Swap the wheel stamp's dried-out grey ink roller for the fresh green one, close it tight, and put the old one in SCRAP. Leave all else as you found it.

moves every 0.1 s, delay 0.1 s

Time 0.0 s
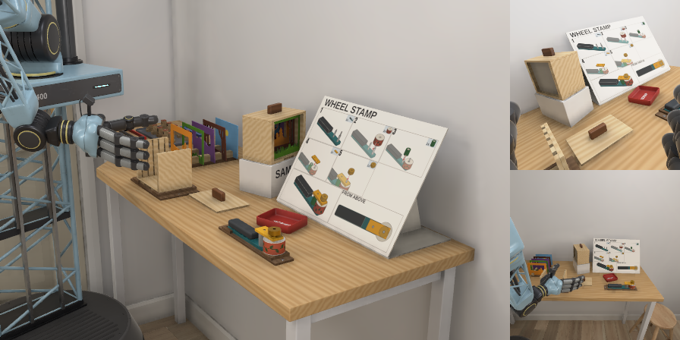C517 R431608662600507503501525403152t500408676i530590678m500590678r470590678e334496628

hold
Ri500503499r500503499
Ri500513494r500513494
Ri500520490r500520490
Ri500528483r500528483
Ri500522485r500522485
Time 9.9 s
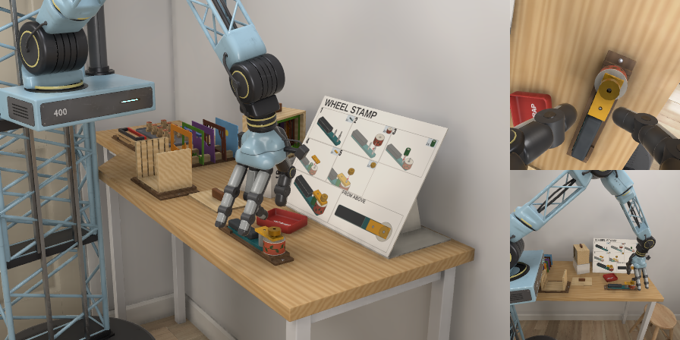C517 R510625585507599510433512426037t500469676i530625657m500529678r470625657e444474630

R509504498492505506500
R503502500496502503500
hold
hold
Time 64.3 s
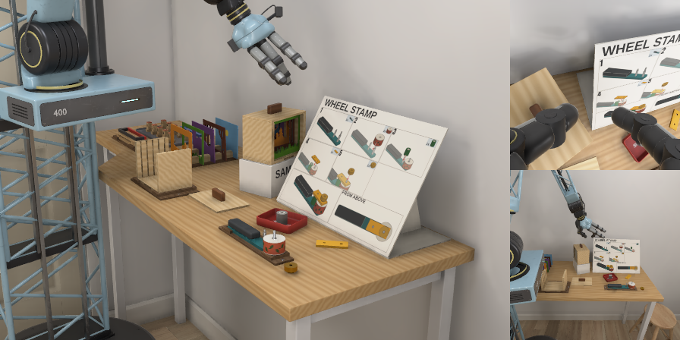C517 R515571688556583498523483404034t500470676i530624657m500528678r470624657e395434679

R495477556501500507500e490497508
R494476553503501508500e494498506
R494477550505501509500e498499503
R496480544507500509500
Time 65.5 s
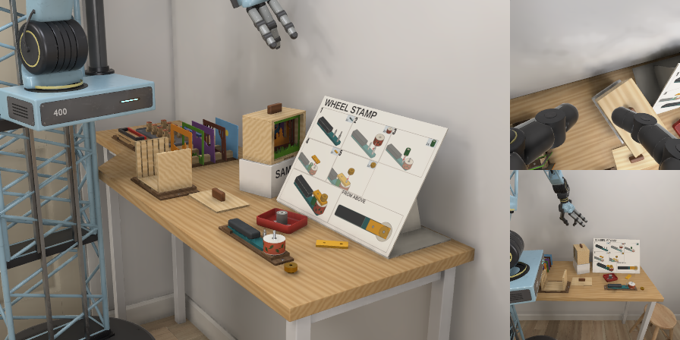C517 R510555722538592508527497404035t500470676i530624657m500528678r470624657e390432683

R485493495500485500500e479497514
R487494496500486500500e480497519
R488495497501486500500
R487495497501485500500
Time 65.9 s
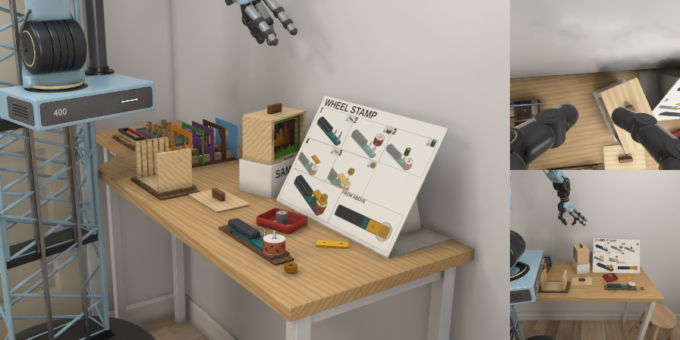C517 R504553721536592516547497412035t500470676i530624657m500528678r470624657e382431690

R486494495501485500500
R485493495501484499500
R485493495501482499500e486500509
R483494495502482499500e489500502
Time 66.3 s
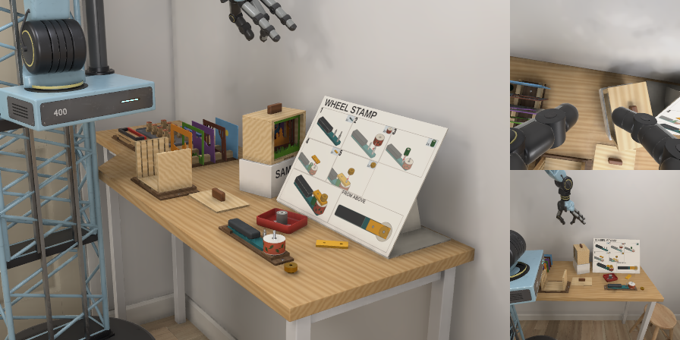C517 R498550719532591525566497425035t500470676i530624657m500528678r470624657e375431697

R482493494502480498500e489500501
R484493495502482497500e490500502
R491496497501490498500
hold
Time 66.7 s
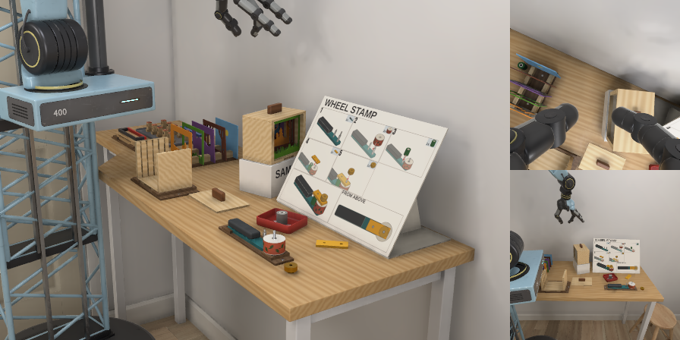C517 R492547718529589534582495443035t500470676i530624657m500528678r470624657e370431698

hold
hold
R499500500
hold
hold
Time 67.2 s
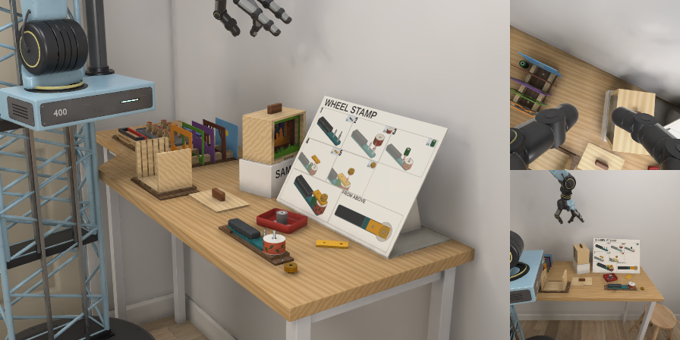C517 R492548717528590534582496443035t500470676i530624657m500528678r470624657e370431698

Re501499494
hold
hold
R500500500500500500500
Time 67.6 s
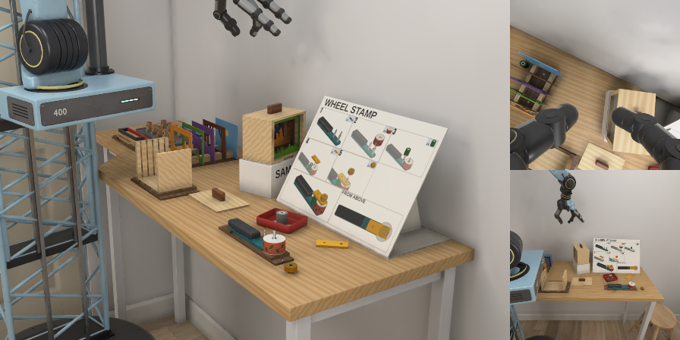C517 R492548717528590534582496443035t500470676i530624657m500528678r470624657e371431697

R500500500e501500495
Re501500494
hold
R500500502
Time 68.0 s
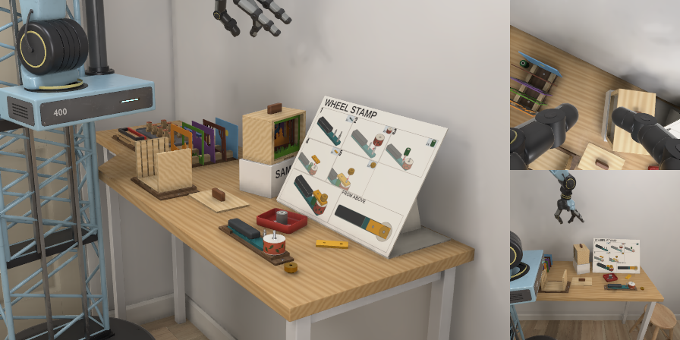C517 R492548717528590534582496443035t500470676i530624657m500528678r470624657e371431695

R504497512506505499500e499500496
R509495524512512498500
R510499537516518497500
R507505545516521497500
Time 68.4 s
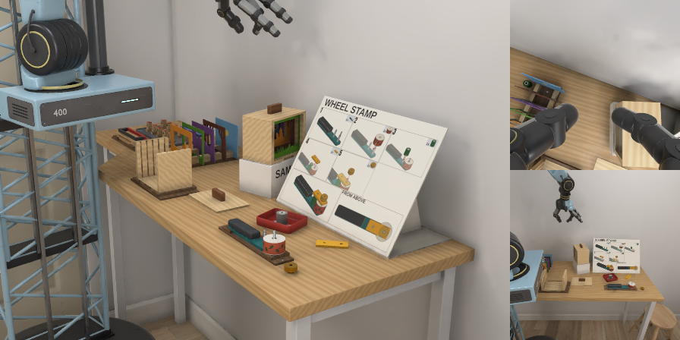C517 R495547727536583542572503431035t500470676i530624657m500528678r470624657e370431694

R497516551514523499500
R487525554512523501500
R478530554509520503500
R473531553507516505500
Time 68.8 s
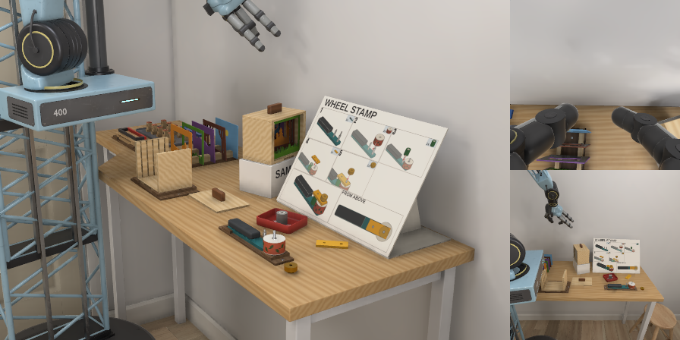C517 R491556750549577542546518413035t500470676i530624657m500528678r470624657e371431695

R470530552506512506500
R470528549506509507500
R476521538504506507500
R484513524503503505500
